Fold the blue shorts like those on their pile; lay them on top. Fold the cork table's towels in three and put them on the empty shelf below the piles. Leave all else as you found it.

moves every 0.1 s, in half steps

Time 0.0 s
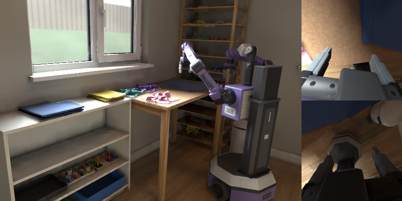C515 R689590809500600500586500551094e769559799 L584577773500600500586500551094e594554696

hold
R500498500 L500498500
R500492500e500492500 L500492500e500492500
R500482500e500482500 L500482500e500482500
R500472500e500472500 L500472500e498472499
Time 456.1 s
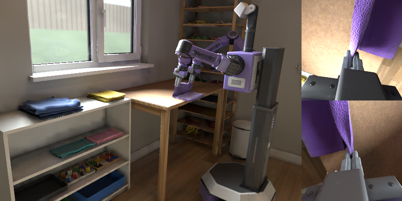C515 R594596760482597515424477560006e676501769 L561596718481597515576524439006e558520629

hold
R514504489504500506500 L511506490505500504500
R525510478507500510500e514484493 L522514479507500510500
R535514470510500511500e516478488 L532518473510500513500
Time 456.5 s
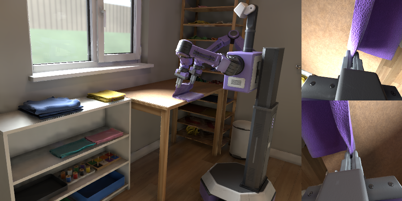C515 R597598758478596517425472560006e677500768 L563598715478596517575528440006e558520628

R536514468510500511500 L533516469510500513500
R536514468510500511500 L533516471510500511490
R535516470509500510500 L532518473510500511500
R532522473507500510500 L529522474509500510500
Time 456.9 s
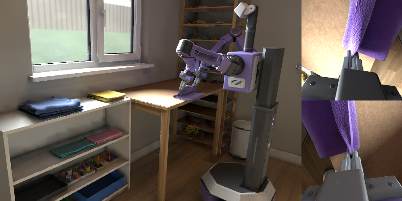C515 R604600752471593523427463558006e679495765 L569601710470593524572538442005e558519624

R529528474508500508500 L528526475507500510500
R528530475508500508500 L528530477507500510500e496514500
R528532477506500507500 L527532479508500508500
R528534477505500509500e480506496 L525532478508500508500
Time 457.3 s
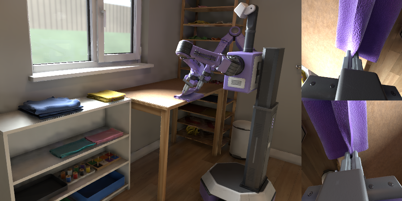C515 R609606748467591527429458556006e676493761 L574607706465590528570544444005e558521624

R526534476505500509500e476512500 L525530478506500507500
R528534477508500508500e474516499 L528530477506500507500
R525530478506500507500e474516499 L527528479506500507500
R518520484505500504500 L518520484
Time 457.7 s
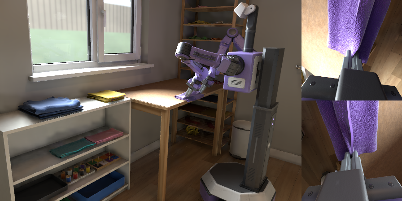C515 R614612743463588530431452555006e671495761 L579612702461587531568549446005e557524625

hold
hold
hold
R500500500500500500520 L500500500500500500521
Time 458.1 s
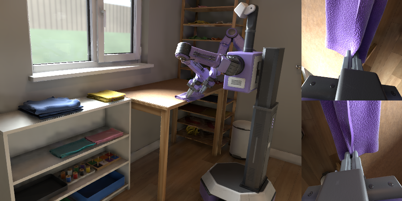C515 R615613743463588530431452555009e670496760 L580613701461587531568550446005e557524626

hold
hold
hold
hold
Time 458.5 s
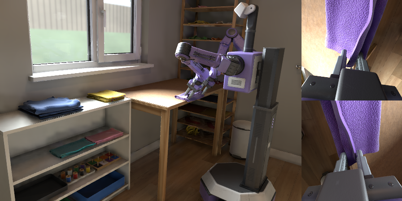C515 R615613743463588530431452555026e670496760 L580613701461587531568550446026e557524626

hold
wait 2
B496500500
B483500500
B468500500
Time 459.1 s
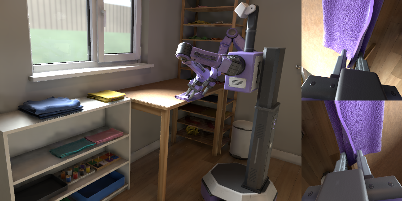C515 R617614741463588530431453554026e671496759 L582614699462587530568549446026e559524624

B456500498
R510494493501500503500 L510494493501500503500 B454500497
B461500497
B476500498
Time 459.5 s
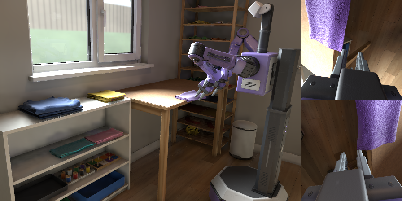C515 R633612729462587531432451554026e686496748 L598612687460586531567551446026e573524613

hold
hold
hold
L500500500
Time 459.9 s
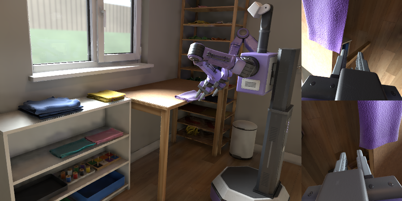C515 R633613729462588530432452555026e688496747 L597613688461587531567550446026e574524613

hold
R501498498
hold
hold
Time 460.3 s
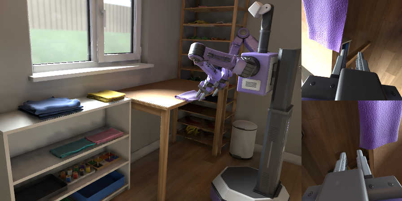C515 R633613729462587530432452555026e688496747 L597613687461587531568550446026e574524612

hold
hold
hold
R496506505505498509510 L504504511503498508510
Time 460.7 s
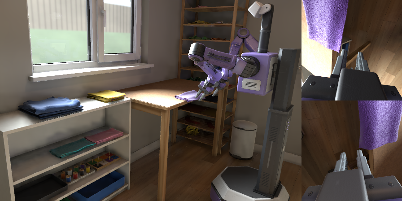C515 R632613729462587530432451554028e688496747 L598613687460586531568550446028e574524612

R490510507507494518517 L505510522507494518517
R490514509509492524500 L510514531509492524500
R490512509508492526507 L511512534511492525507
R488512508510494526500 L510512531511492525500
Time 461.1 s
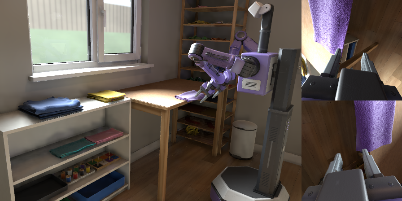C515 R630615730448579533437439548050e686501750 L599615693447578533562563452050e577525625

R489512506510494526508 L509512530511492525508
R488514508511492525500 L509512530509494524500e528524576
R488514508511492525507 L510512531509494524507
R488512508510492526500 L512512532509492524500
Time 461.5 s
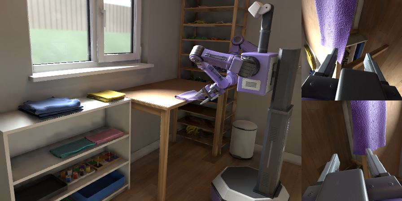C515 R628618732435567535446426541065e683510755 L601618698434566535553574459065e582529640

R488512508510492526507 L510512531511492525507
R488512508510492526500 L510512531511492525500
R488512508509494524500 L509512528509494524500
R485510509507496518500 L498510523508496517500
